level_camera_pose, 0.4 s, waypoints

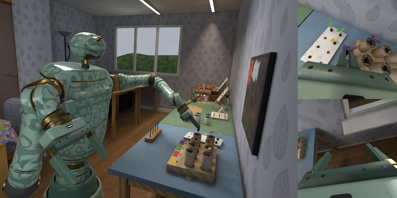R -132 260 411, 66 70 -26, -37 1 -93, 110. L 313 368 1056, 70 71 -14, -19 0 -98, 11. Base. Camera 502, 1 20 98, 100 -5 0
R467565353566570474463501407110 L578592514570571486481500402011 B500500500

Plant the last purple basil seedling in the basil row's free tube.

L573588497570571486481500402010
